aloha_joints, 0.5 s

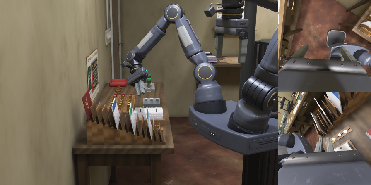R joints 29 18 -14 108 32 73 -89, 361 -305 179, 14 74 -66, 55 -61 -57, 13. L joints 19 -11 18 84 -17 105 -6, 303 326 444, 0 0 -100, 0 -100 0, 110. Torso joints 568. Base. Camera 981 1258 619, -35 -90 -25, -93 37 -1
[0.330, -0.185, 0.316, 1.473, -0.304, 1.827, -0.100, 1.00, 0.513, 0.306, -0.238, 1.878, 0.552, 1.266, -1.552, 0.12, 0.568, 0.000, 0.000, 0.000]

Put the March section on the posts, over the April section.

[0.331, -0.185, 0.315, 1.473, -0.303, 1.827, -0.100, 1.00, 0.169, 0.319, -0.111, 1.737, 0.220, 1.139, -1.353, 0.12, 0.568, 0.000, 0.000, 0.000]
